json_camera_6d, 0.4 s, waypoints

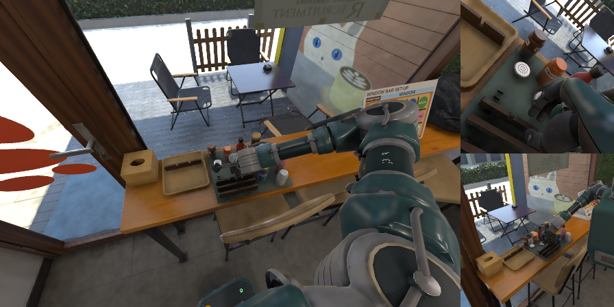R 22 86 725, 1 69 72, -25 -69 67, 17, tips 15 31 124, 23 62 126, 6 63 125, -10 40 66, -22 39 60. Base. Head -25 50. Camera 1615, 0 -64 -77
{"arm": {"position": [0.022, 0.086, 0.725], "rotation": [-0.968, 0.189, -0.165, -0.251, -0.694, 0.675], "gripper": 0.017, "thumb": [0.015, 0.031, 0.124], "index": [0.023, 0.062, 0.126], "middle": [0.006, 0.063, 0.125], "ring": [-0.010, 0.040, 0.066], "little": [-0.022, 0.039, 0.060]}, "base": [0.000, 0.000, 0.000], "head": [-0.433, 0.871]}

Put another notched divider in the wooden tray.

{"arm": {"position": [0.022, 0.100, 0.744], "rotation": [-0.966, 0.200, -0.165, -0.258, -0.690, 0.676], "gripper": 0.017, "thumb": [0.015, 0.031, 0.124], "index": [0.023, 0.062, 0.125], "middle": [0.006, 0.063, 0.125], "ring": [-0.010, 0.040, 0.066], "little": [-0.021, 0.039, 0.060]}, "base": [0.000, 0.000, 0.000], "head": [-0.433, 0.871]}
